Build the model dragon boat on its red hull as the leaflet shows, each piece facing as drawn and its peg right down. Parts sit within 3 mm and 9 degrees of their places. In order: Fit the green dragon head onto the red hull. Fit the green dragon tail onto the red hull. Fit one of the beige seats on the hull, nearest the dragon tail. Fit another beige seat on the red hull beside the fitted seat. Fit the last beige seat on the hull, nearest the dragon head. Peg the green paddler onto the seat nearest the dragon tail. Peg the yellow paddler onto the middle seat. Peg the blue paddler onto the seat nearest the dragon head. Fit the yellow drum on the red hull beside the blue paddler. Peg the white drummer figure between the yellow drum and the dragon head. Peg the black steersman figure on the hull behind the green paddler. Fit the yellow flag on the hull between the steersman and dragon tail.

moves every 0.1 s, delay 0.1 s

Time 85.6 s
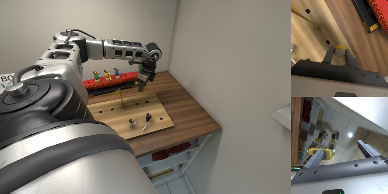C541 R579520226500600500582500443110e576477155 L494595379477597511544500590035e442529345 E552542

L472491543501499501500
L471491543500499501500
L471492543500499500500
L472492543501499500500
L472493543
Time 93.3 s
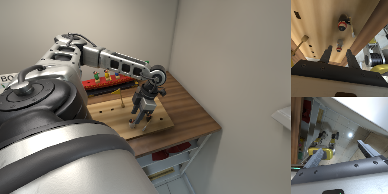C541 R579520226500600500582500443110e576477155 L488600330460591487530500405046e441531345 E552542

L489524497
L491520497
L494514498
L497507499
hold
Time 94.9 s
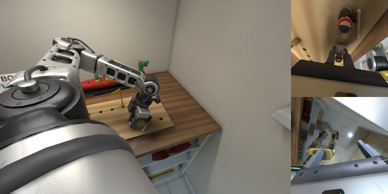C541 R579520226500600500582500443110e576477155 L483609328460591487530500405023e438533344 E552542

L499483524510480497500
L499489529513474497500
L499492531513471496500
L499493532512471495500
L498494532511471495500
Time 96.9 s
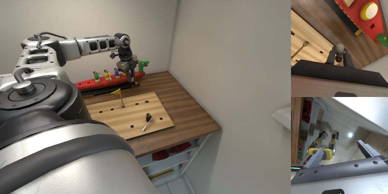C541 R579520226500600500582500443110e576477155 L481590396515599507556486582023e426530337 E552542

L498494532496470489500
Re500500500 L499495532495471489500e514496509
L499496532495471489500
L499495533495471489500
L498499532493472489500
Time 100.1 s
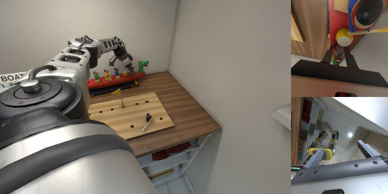C541 R579520226500600500582500443110e576477155 L480597426539591516463499593038e448535347 E552542

L497492499
L494483497
L491472493
L491467488500501500500
L499476476501506503500
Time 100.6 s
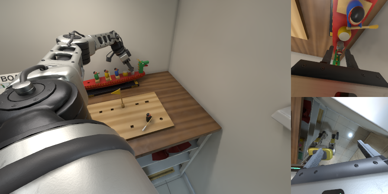C541 R579520226500600500582500443110e576477155 L477588424539591516463499593038e443531346 E552542

L509490464502511506500
L514498457503514508500
L516501454503516509508
L517503452502517509500
L517505451501518508500
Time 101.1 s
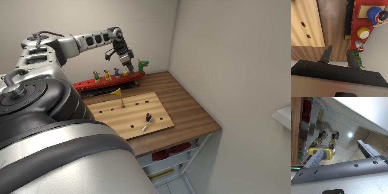C541 R579520226500600500582500443110e576477155 L481583405531594513484491598046e426530337 E552542

L517505450501518508500
L517505450501518509500
L517506451500518508500
L516506451499518508500
L516505451499518508500
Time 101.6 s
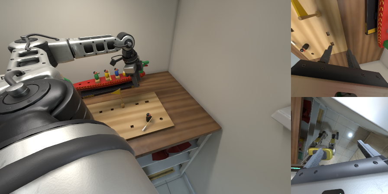C541 R579520226500600500582500443110e576477155 L491586376518598508522488597046e420530333 E552542

L517505450499518508500
L517506451499518507500
L516507451498518507500
L515510454497517507500
L514513457497515506500
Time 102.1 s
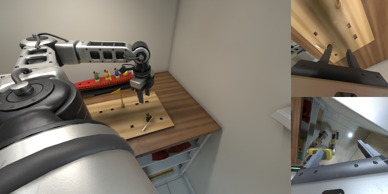C541 R579520226500600500582500443110e576477155 L500590348505600503555495583046e425530337 E552542

Re500500500 L510516469498510504500e519498511
L505518486
L502513497500501500500
hold
hold
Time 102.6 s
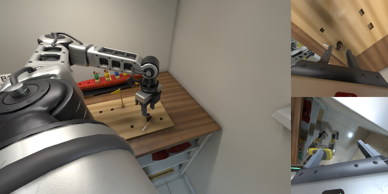C541 R579520226500600500582500443110e576477155 L504597337500600500565500576046e433530341 E552542

L500501500
L500507500
L500516501
L500524501499500499500
L500527500
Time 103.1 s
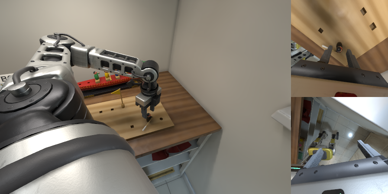C541 R579520226500600500582500443110e576477155 L504602338500600500565500576046e433531342 E552542

L500522500
L500515500
L500508500
hold
hold
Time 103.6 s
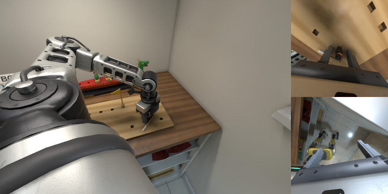C541 R579520226500600500582500443110e576477155 L504611338501600499565500576046e435532343 E552542

L500499500500500500460
L500499500500500500460
L500500500500500500462
hold
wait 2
L500494500
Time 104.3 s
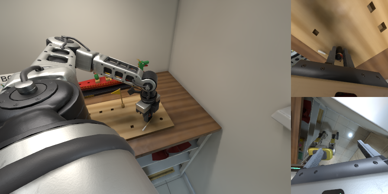C541 R579520226500600500582500443110e576477155 L504611338501600500565500576023e435532343 E552542

L500485500
L499472500
L497461501
L491454503
L485453505500499501500
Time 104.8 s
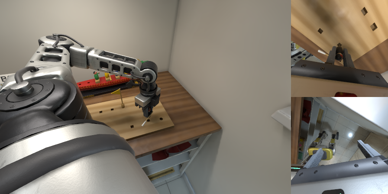C541 R579520226500600500582500443110e576477155 L503599338501600500565500576023e432531341 E552542

L475457508
L466463512
L458473514500499500500
L452483516e467514467
L450492517e471515467
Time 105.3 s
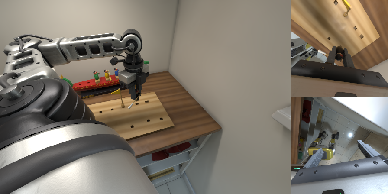C541 R579520226500600500582500443110e576477155 L488578343501600500564499577023e417531330 E552542

L450497517499499501500
L449500519
L450500522500499500500e482494471
L452500525e486486477
L454500528501499501500e491493484
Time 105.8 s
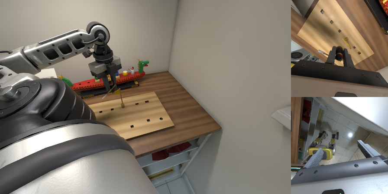C541 R579520226500600500582500443110e576477155 L460576354501600499563500578023e403535312 E552542

L456500531501499501500
L459500534
L461501536
L463500538501499500500e507499514
L464501540e510499519
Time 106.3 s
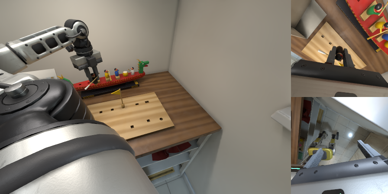C541 R579520226500600500582500443110e577477155 L436576371501600499562500579023e401532309 E552542

L465503541501499501500e513497522
L466507541e517497527
L467513539500499501500
L473523534
L480531526
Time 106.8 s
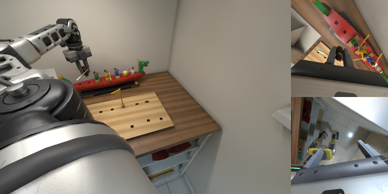C541 R579520226500600500582500443110e576477155 L416578393501600499560500580023e409531322 E552542

L489529515
L496522506
L500512501
hold
hold
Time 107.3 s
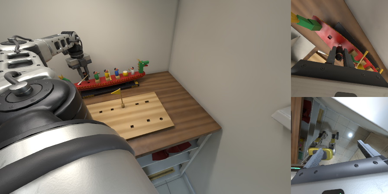C541 R579520226500600500582500443110e576477155 L410591400500600499560501580023e415531328 E552542

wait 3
L501502501501499500500
L501504502
L501505502
L501506501
L500506500
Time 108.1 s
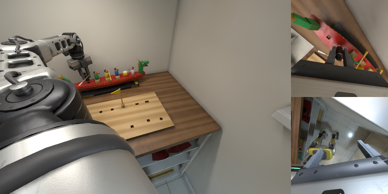C541 R579520226500600500582500443110e576477155 L411593400500600500559500580023e415531328 E552542

L500505500
L500505500
L500506500
L500507501
L500505500
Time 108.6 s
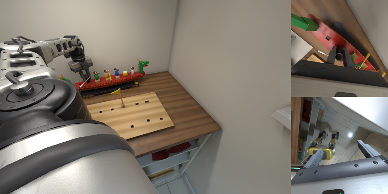C541 R579520226500600500582500443110e576477155 L411596400500600500559500580023e415531329 E552542

hold
hold
L500500500
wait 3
L500501500500500500515
hold
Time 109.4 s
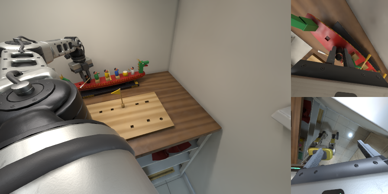C541 R579520226500600500582500443110e576477155 L411597400500600500560500580023e416531329 E552542

hold
hold
hold
hold
L500491500
L501482500
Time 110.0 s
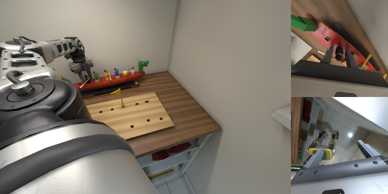C541 R579520226500600500582500443110e576477155 L411597400500600500560500580038e416531329 E552542

L503470498500499499500
L508462495500498499500
L521468486500491500500
L535480476499483501500
L542487471499479501500e484502482
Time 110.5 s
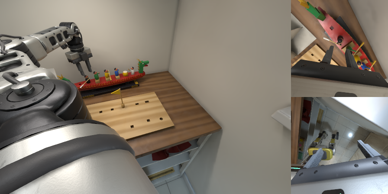C541 R579520226500600500582500443110e576477155 L418581396501600500551499586038e412530325 E552542

L544490470500479500490e488503485
L544492470500479499500e493503488
L544493470499479499500e495502493
L545494470499479499500e498501497
L545494469499478500500e500501500
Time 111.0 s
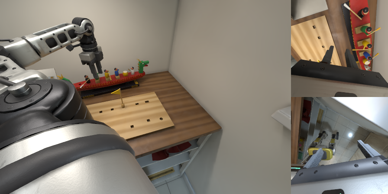C541 R579520226500600500582500443110e576477155 L441575380500600501514499599028e406530317 E552542

L544495469499478500500e503501504
L544496470499479499500
L543500471499481499500
L539505474500484500500
L525512484500490500500
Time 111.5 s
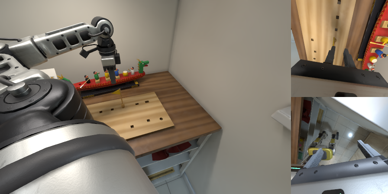C541 R579520226500600500582500443110e576477155 L465574363500600500475499597028e408530320 E552542

L509516494
L501511498
hold
L500500500
hold
L500501500
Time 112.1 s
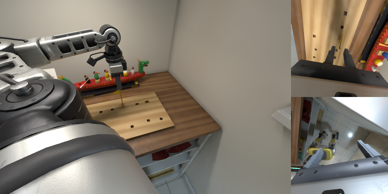C541 R579520226500600500582500443110e576477155 L469579360499600500470499595028e409530321 E552542

L500507501
L500515501
L500524501499500499500
L500530501e500501501
L500531500e501502502
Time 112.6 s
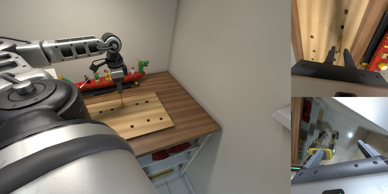C541 R579520226500600500582500443110e576477155 L469587361500600499470501595028e409529321 E552542

L500529500e502501503
L500522500e502499503
L500514500e501499502
L500507500e500500501
Le500501500
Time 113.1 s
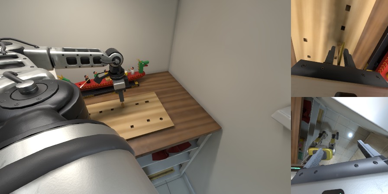C541 R579520226500600500582500443110e576477155 L469599361500600499470501595028e410530322 E552542

hold
L500500500500500500472
hold
hold
hold
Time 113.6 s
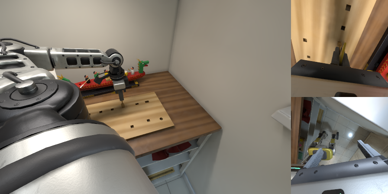C541 R579520226500600500582500443110e576477155 L469599361500600499470501595005e410530322 E552542

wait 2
L500494500
L500486500
L500475500
L499464500
L495456502
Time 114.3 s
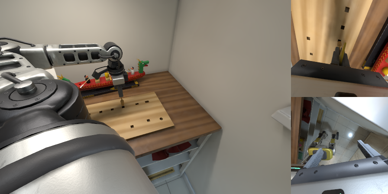C541 R579520226500600500582500443110e576477155 L469591361501600500470501595005e409530322 E552542

L489454505e499504496
L478463511500499500500
L467475517
L459487520500499501500
L455496522500498501500
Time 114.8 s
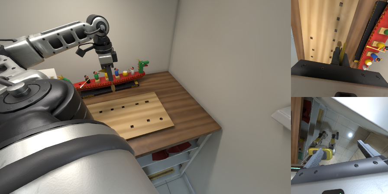C541 R579520226500600500582500443110e576477155 L458571367501600500469501595005e406531318 E552542

L454500523e495501491
L454501523e496503493
L454500523501499500500e498501497
L454500523501498501500e500498501
L454500523e503498505
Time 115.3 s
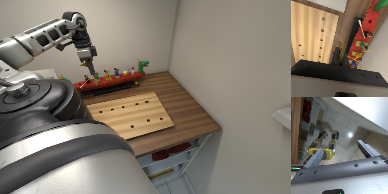C541 R579520226500600500582500443110e576477155 L435571378501600500467501594005e404531314 E552542

L454500523500499501500e505499508
L454500523501499500500
L455502523501499500500
L459508521501499501500
L466516518
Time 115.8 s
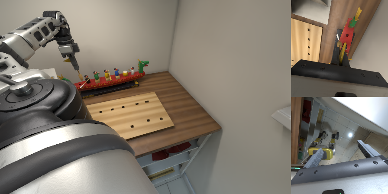C541 R579520226500600500582500443110e576477155 L407572392501600500464501593005e407529320 E552542

L480519511
L494517505
L500510502
L501503500500499500500
hold
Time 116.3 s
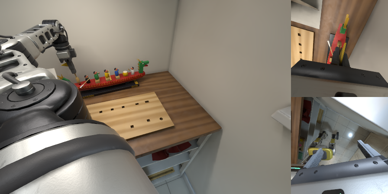C541 R579520226500600500582500443110e576477155 L399579395500600500464500593005e411529324 E552542

L500500500500500500500
L500501501
L500503501
L501504501
L501505500
L500506500
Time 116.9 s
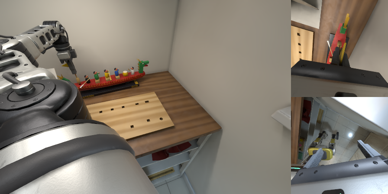C541 R579520226500600500582500443110e576477155 L400580396500600500464500593005e411529324 E552542

L500506500
L500505500
L500505500
L500507500
L500506500
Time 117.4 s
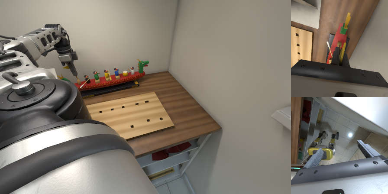C541 R579520226500600500582500443110e576477155 L400583396500600500464500593005e411530324 E552542

L500504500
hold
hold
hold
L500501500
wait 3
L500501500500500500515
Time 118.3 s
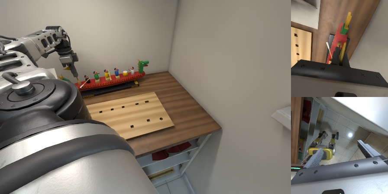C541 R579520226500600500582500443110e576477155 L400585395500600500464500593005e411530324 E552542

hold
hold
hold
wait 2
L500493500
L500484501
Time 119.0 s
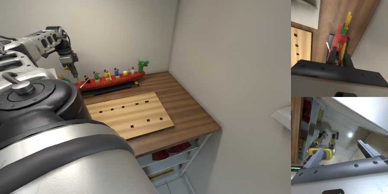C541 R579520226500600500582500443110e576477155 L400585395500600500464500593020e411530324 E552542

L500472500
L501462500
L506457501
L513458502
L525466504
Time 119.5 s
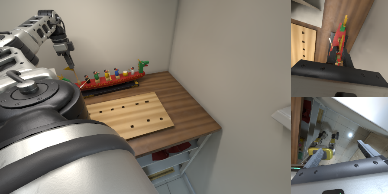C541 R579520226500600500582500443110e576477155 L401568396500600501464500593020e412527326 E552542

L537475507
L542480508
L540484507500500500540
L530488504500500500540
L519492503500500500540
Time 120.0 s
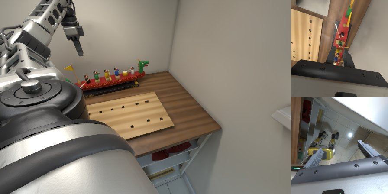C541 R579520226500600500582500443110e576477155 L419554399500600501464499593040e419526332 E552542

L509497502
hold
hold
hold
hold
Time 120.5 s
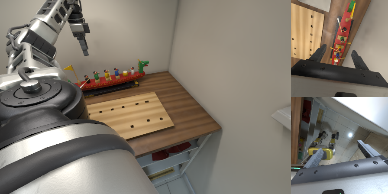C541 R579520226500600500582500443110e576477155 L424552400500600501463499593080e421527333 E552542

hold
hold
hold
hold
hold
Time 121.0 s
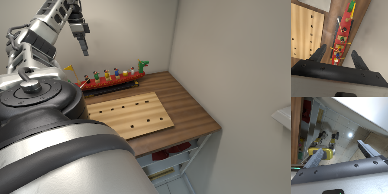C541 R579520226500600500582500443110e576477155 L424552400500600501464499593080e421527333 E552542

done
